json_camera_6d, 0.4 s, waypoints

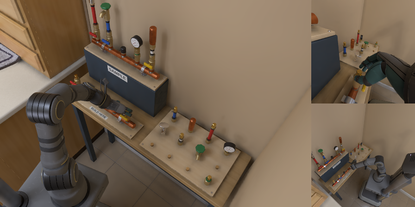R -131 29 1208, 31 19 93, 79 49 -36, 24, tips 13 21 104, 18 57 105, 4 57 105. Base. Camera 1105, 4 -62 -78
{"arm": {"position": [-0.131, 0.029, 1.208], "rotation": [0.526, -0.851, -0.001, 0.792, 0.490, -0.363], "gripper": 0.024, "thumb": [0.013, 0.021, 0.104], "index": [0.018, 0.057, 0.105], "middle": [0.004, 0.057, 0.105]}, "base": [0.000, 0.000, 0.000]}

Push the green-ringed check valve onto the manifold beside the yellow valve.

{"arm": {"position": [-0.098, 0.070, 1.149], "rotation": [0.526, -0.850, -0.001, 0.792, 0.491, -0.363], "gripper": 0.028, "thumb": [0.012, 0.019, 0.105], "index": [0.017, 0.060, 0.106], "middle": [0.004, 0.059, 0.106]}, "base": [0.000, 0.000, 0.001]}
